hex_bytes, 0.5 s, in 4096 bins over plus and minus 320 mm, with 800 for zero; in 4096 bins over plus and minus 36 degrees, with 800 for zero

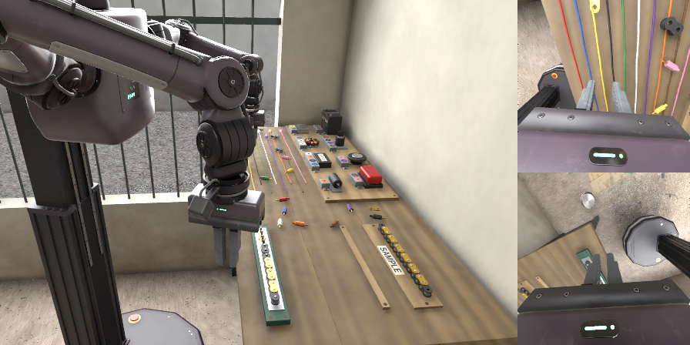R -42 403 507, 0 100 0, -97 0 23, 10. L -23 524 1337, 0 100 0, 99 0 -10, 28. Base. Camera 596, 1 44 90, 100 -2 0

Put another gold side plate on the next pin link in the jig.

7FD7FF7FF800800800E85A817818308007F8873BF4800800800
